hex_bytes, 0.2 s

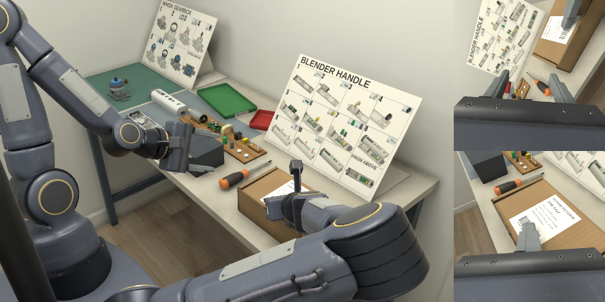R 108 673 777, -16 57 81, 98 0 20, 0. L -54 563 833, 79 46 41, -18 81 -56, 70. Base. Camera 766, -2 56 83, 100 3 0

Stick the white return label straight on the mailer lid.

82677C830800800800FFF7ED7EF7E48028047E95E1800800800
